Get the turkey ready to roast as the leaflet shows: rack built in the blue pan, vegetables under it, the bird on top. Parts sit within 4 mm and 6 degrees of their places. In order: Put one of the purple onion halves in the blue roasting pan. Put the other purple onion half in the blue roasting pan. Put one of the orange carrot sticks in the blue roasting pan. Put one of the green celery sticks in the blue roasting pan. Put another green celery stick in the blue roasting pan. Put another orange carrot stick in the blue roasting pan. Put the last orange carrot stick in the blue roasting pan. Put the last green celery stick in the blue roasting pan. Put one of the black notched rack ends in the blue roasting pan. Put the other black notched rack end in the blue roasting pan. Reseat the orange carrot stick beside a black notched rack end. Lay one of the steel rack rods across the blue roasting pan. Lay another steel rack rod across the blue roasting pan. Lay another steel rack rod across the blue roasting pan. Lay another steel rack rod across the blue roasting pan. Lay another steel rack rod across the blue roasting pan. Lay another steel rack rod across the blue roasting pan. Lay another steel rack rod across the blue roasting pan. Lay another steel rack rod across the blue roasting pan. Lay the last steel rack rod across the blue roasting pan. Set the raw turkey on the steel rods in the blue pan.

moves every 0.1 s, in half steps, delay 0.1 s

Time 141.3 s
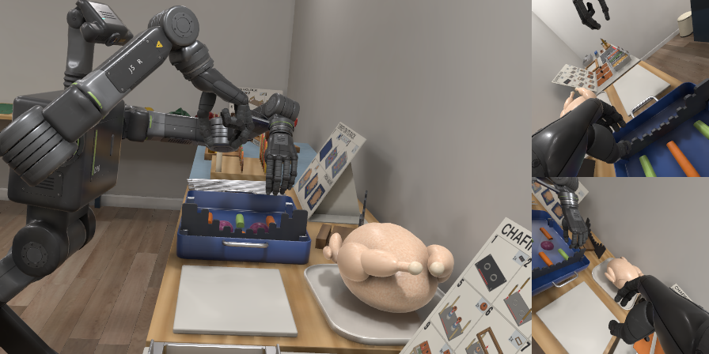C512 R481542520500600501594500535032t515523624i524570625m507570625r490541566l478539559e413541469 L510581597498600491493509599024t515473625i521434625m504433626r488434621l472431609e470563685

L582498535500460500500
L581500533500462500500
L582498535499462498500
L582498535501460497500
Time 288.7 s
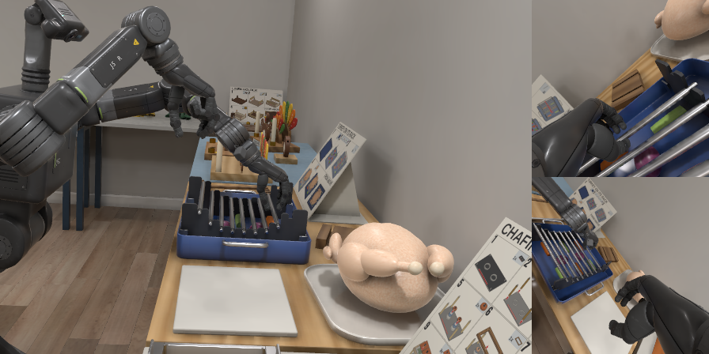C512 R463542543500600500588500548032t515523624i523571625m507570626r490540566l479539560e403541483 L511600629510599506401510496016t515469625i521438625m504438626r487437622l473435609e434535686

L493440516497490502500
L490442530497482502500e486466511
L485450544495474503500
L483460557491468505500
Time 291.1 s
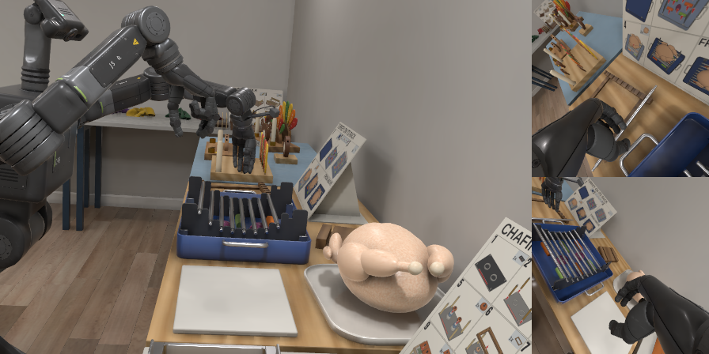C512 R463542543500600500588500548032t515523624i523571625m507570626r490540566l479539560e403541483 L490592698502596473488474404016t515469625i521438625m504438626r487437622l473435609e414530719

L486552539491464505500
L487550536491466505500
L489536528495476503500
L493522519497486502500e502508503
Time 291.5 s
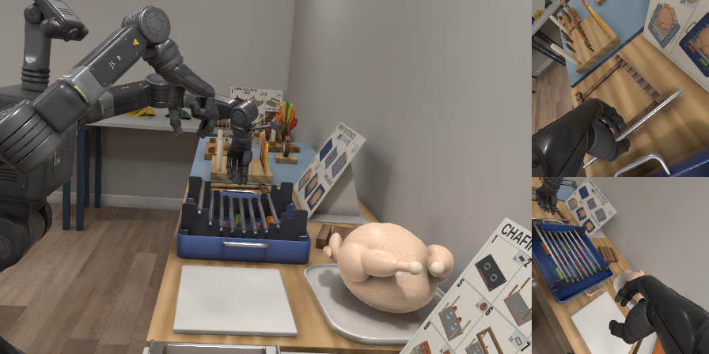C512 R463542543500600500588500548032t515523624i523571625m507570626r490540566l479539560e403541483 L488603706505595469513468406016t515469625i521438625m504438626r487437622l473435609e414536722

L495508508498492501500e503500501
L498500501e502500499
Le502500499
hold
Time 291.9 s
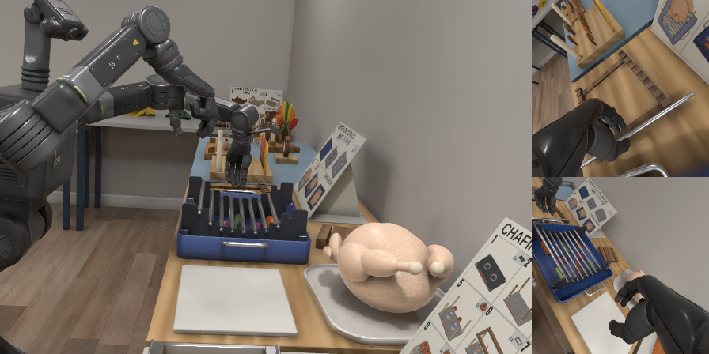C512 R463542543500600500588500548032t515523624i523571625m507570626r490540566l479539560e403541483 L487605707506594468518467407016t515469625i521438625m504438626r487437622l473435609e414538722

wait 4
L497498499
hold
hold
hold
L499506498
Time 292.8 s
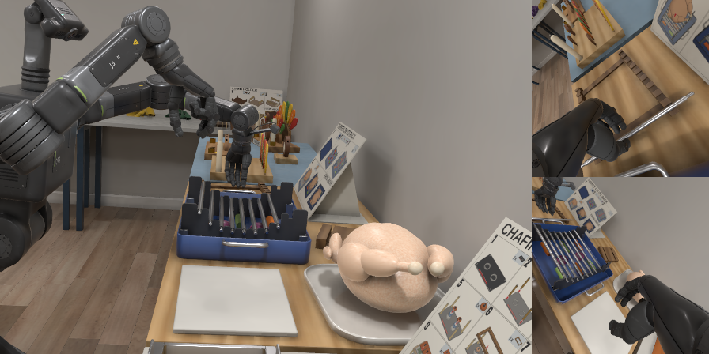C512 R463542543500600500588500548032t515523624i523571625m507570626r490540566l479539560e403541483 L487605707506595468518467407016t515469625i521438625m504438626r487437622l473435609e414538722

L499514498
L499526498
L499532498
L499534498502502499500
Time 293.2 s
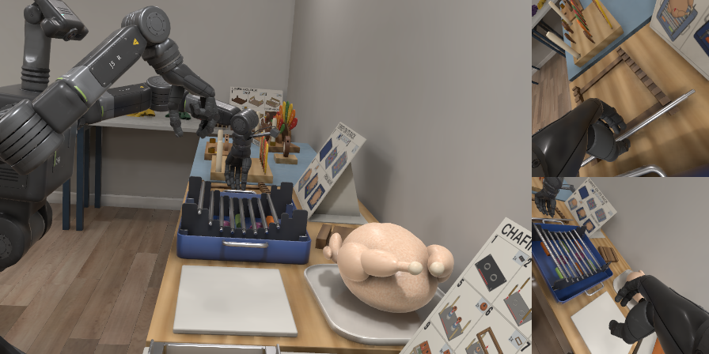C512 R463542543500600500588500548032t515523624i523571625m507570626r490540566l479539560e403541483 L488609706506594468518467407016t515469625i521438625m504438626r487437622l473435609e415539722

L499528498
L497522499
L497514499
L498506501
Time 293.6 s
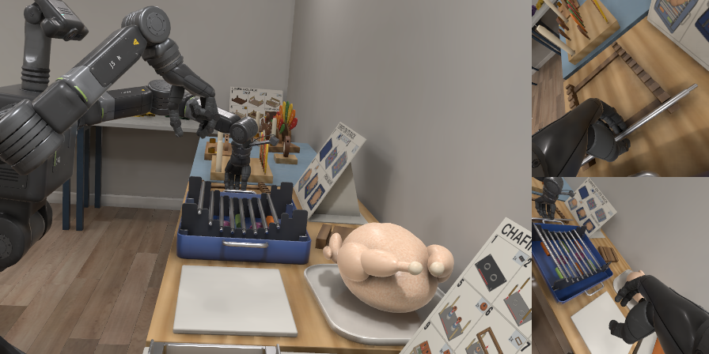C512 R463542543500600500588500548032t515523624i523571625m507570626r490540566l479539560e403541483 L488615706506595468517468407016t515469625i521438625m504438626r487437622l473435609e416542721

hold
hold
Lt500496500i500502501m500504500r500504500l500503500
Lt500494500i500504501m500506500r500506500l500506500
Li500505500r500506500
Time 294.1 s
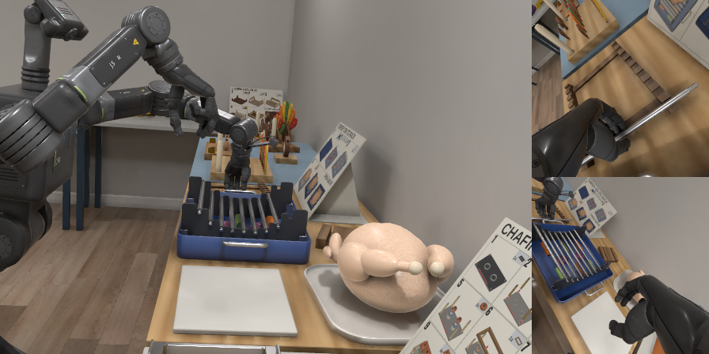C512 R463542543500600500588500548032t515523624i523571625m507570626r490540566l479539560e403541483 L488616706506595468517468407015t515468625i521438625m504438626r487438622l473436609e416542721

Li500507500m500506500r501507499l500506500
Li500503499m500502499r501502499l500507500
Lt501491497i500504498m500503498r501502499
Lt501485495i500505497m500503498r500502499
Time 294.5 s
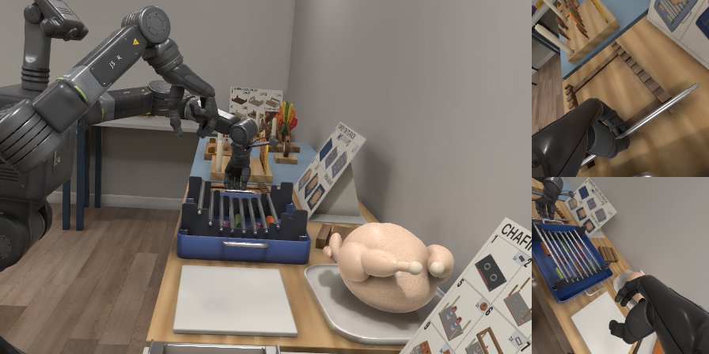C512 R463542543500600500588500548032t515523624i523571625m507570626r490540566l479539560e403541483 L488616706506595469517468407009t515467625i521443626m504443627r487444622l472444610e416542721

Lt502482493i499507497m500504498r500501499
Lt501483494i499508497r500502499
L497492499t501484495
L498482501m501505498
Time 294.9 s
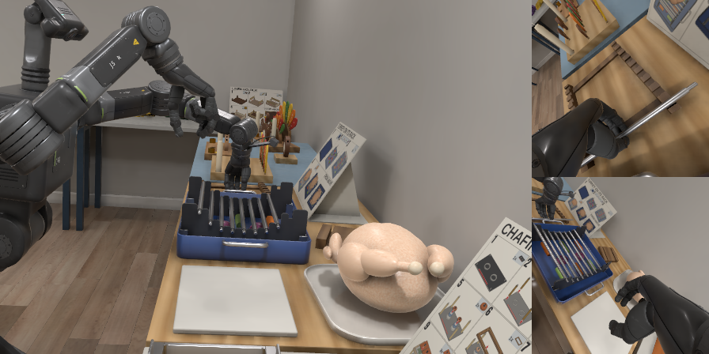C512 R463542543500600500588500548032t515523624i523571625m507570626r490540566l479539560e403541483 L488616706506595468517468407007t515464624i521442625m504443626r487443622l472447609e416542721

L498460501
L499440498e495470499
L500422493501504497500e495462496
L503416486503510498500e498464492
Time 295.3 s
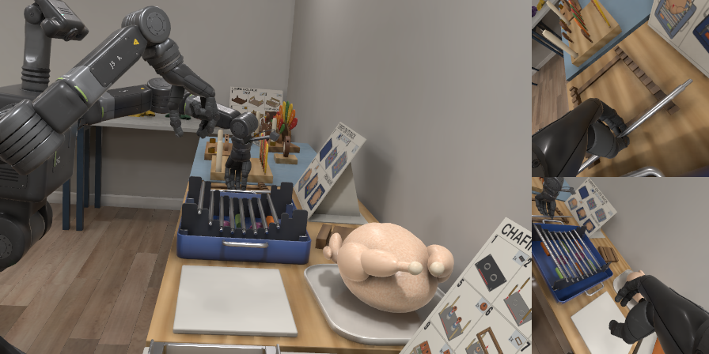C512 R463542543500600500588500548032t515523624i523571625m507570626r490540566l479539560e403541483 L488609706506595468517468407007t515464625i521442626m504443626r487444622l472447609e415539722

L508426474505520497500e498468489
L513444464509528495500e504470484
L517456455509534492500
L518458452509536492500
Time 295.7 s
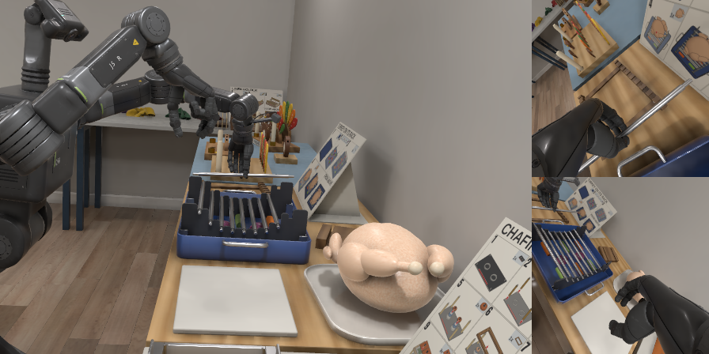C512 R462542543500600500588500548032t515523624i523571625m507570626r490540566l479539560e403541483 L489595701504596471504471404007t516464625i521442626m504443626r487444622l472447609e415532720

L515460451509536492500
L515460451509536492500
L518466452511536491500
L518472449511536491500
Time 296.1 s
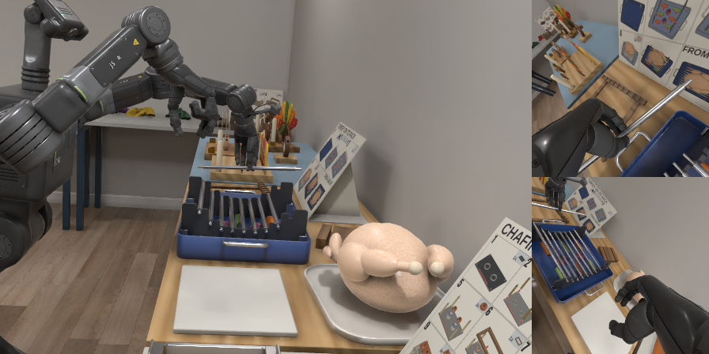C512 R463542543500600500588500548032t515523624i523571625m507570626r490540566l479539560e403541483 L493587692503597477478478405007t516464625i521442626m504443626r487444622l472447609e416528716

L519480446511536491500e510484478
L520490444509536492500e513488476
L519496442510536494500e513492476
L519496442511536491500
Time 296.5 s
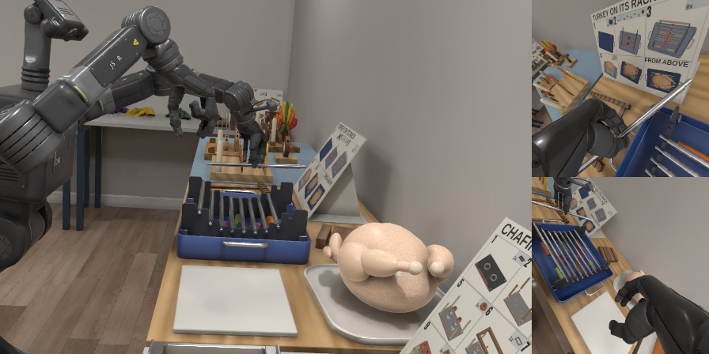C512 R463542543500600500588500548032t515523624i523571625m507570626r490540566l479539560e403541483 L498583681504599484453488413007t515464625i521442626m504443626r487444622l472447609e418525712

L519498442511536491500
L520498441509538492500
L520498441509536492500
L520496441511536491500
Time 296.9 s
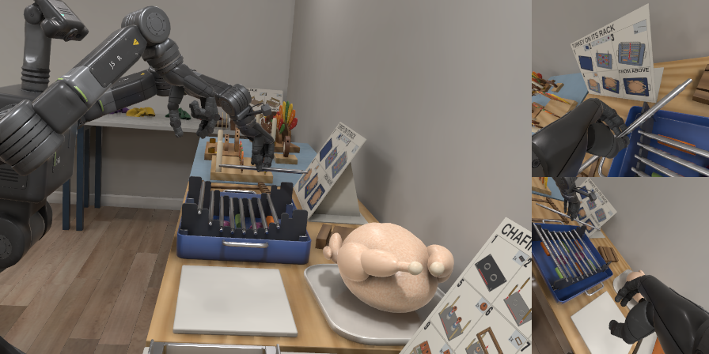C512 R463542543500600500588500548032t515523624i523571625m507570626r490540566l479539560e403541483 L502583669505599491431497428007t516464625i521442626m504443626r487444621l472447609e422525707

L519498442511536491500e512496474
L518498445509536492500e512496474
L520496444509538492500i500509497r500501500
L520496444509536492500
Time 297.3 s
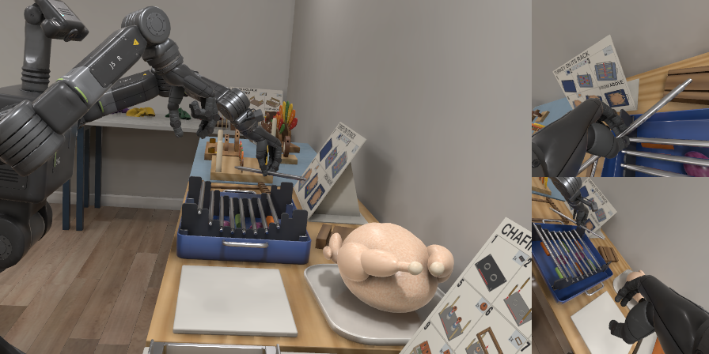C512 R463542543500600500588500548032t515523624i523571625m507570626r490540566l479539560e403541483 L507583656509600497415506448007t516464625i521442626m504443626r487444621l472447609e425525701

L520498444511536491500
L519498442511536491500
L518498445511536491500e511502475
L518498445509536492500e515504470
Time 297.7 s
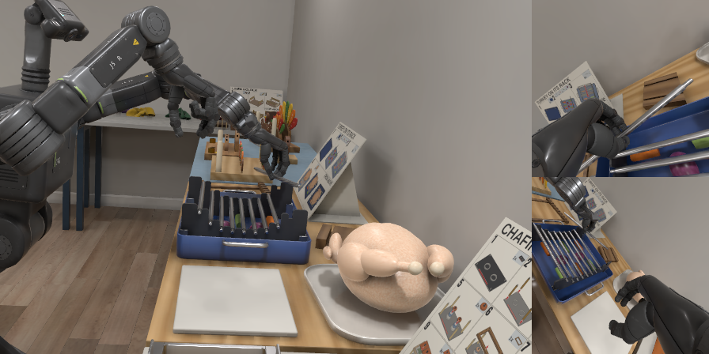C512 R463542543500600500588500548032t515523624i523571625m507570626r490540566l479539560e403541483 L512583644514599501405514473007t516464625i521442626m504443626r487444622l472447609e428526696

L518504445508532493500e513508471
L519512446506526494500
L515520458504516495500
L510514473
